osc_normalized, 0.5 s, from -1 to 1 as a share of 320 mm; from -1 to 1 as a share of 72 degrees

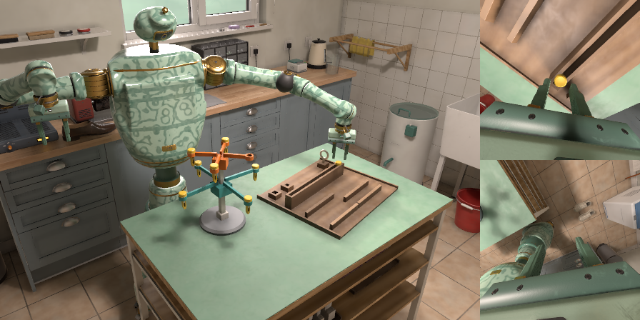R 336 -394 368, -1 0 -100, 1 -100 0, 60. L 365 696 106, 0 0 -100, -58 -82 0, 37. Base. Camera 1648 -263 904, -83 32 -47, 36 93 -1

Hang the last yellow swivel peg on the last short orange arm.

[0.000, 0.000, 0.000, 0.000, 0.000, 0.000, -0.09, -0.002, 0.003, -0.009, 0.000, 0.000, 0.000, 0.32, 0.000, 0.000, 0.000]
